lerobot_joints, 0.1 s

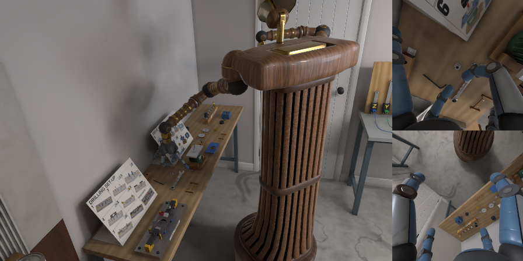R joints 63 104 -77 131 109 -90 25, 497 -231 531, 0 0 -100, 71 71 0, 195, tips 0 -110 179, 109 0 179, 0 109 179, -109 0 179. L joints -11 71 118 108 -62 -71 14, 426 575 87, 0 0 -100, 51 -86 0, 33, tips 0 26 163, 146 0 158, 0 -26 163, -146 0 158. Torso joints 527. Base. Camera -1193 1048 1195, 82 -35 -46, -43 -90 -8
{"right_j1.pos": 62.5, "right_j2.pos": 104.3, "right_j3.pos": -77.5, "right_j4.pos": 131.2, "right_j5.pos": 108.8, "right_j6.pos": -89.9, "right_j7.pos": 25.2, "right_grip.pos": 100, "right_thumb_x.pos": 0.0, "right_thumb_y.pos": -109.6, "right_thumb_z.pos": 178.9, "right_index_x.pos": 109.4, "right_index_y.pos": 0.0, "right_index_z.pos": 179.0, "right_middle_x.pos": 0.0, "right_middle_y.pos": 109.4, "right_middle_z.pos": 179.0, "right_ring_x.pos": -109.4, "right_ring_y.pos": 0.0, "right_ring_z.pos": 179.0, "left_j1.pos": -11.0, "left_j2.pos": 71.2, "left_j3.pos": 118.1, "left_j4.pos": 108.2, "left_j5.pos": -61.7, "left_j6.pos": -71.3, "left_j7.pos": 13.9, "left_grip.pos": 17, "left_thumb_x.pos": 0.0, "left_thumb_y.pos": 25.8, "left_thumb_z.pos": 162.6, "left_index_x.pos": 145.6, "left_index_y.pos": 0.0, "left_index_z.pos": 157.5, "left_middle_x.pos": 0.3, "left_middle_y.pos": -26.3, "left_middle_z.pos": 163.1, "left_ring_x.pos": -146.0, "left_ring_y.pos": 0.1, "left_ring_z.pos": 157.7, "t1.pos": 527.5, "forward.pos": 0.0, "left.pos": 0.0, "turn_left.pos": 0.0}

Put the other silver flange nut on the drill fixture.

{"right_j1.pos": 62.5, "right_j2.pos": 104.3, "right_j3.pos": -77.4, "right_j4.pos": 131.1, "right_j5.pos": 108.8, "right_j6.pos": -90.0, "right_j7.pos": 25.2, "right_grip.pos": 100, "right_thumb_x.pos": 0.0, "right_thumb_y.pos": -109.6, "right_thumb_z.pos": 178.9, "right_index_x.pos": 109.4, "right_index_y.pos": 0.0, "right_index_z.pos": 179.0, "right_middle_x.pos": 0.0, "right_middle_y.pos": 109.4, "right_middle_z.pos": 179.0, "right_ring_x.pos": -109.4, "right_ring_y.pos": 0.0, "right_ring_z.pos": 179.0, "left_j1.pos": -10.9, "left_j2.pos": 70.4, "left_j3.pos": 118.7, "left_j4.pos": 107.1, "left_j5.pos": -60.9, "left_j6.pos": -70.7, "left_j7.pos": 14.1, "left_grip.pos": 17, "left_thumb_x.pos": 0.0, "left_thumb_y.pos": 25.9, "left_thumb_z.pos": 163.4, "left_index_x.pos": 145.7, "left_index_y.pos": 0.0, "left_index_z.pos": 158.2, "left_middle_x.pos": 0.3, "left_middle_y.pos": -26.4, "left_middle_z.pos": 163.1, "left_ring_x.pos": -145.4, "left_ring_y.pos": 0.2, "left_ring_z.pos": 157.4, "t1.pos": 527.3, "forward.pos": 0.1, "left.pos": 0.0, "turn_left.pos": 0.0}
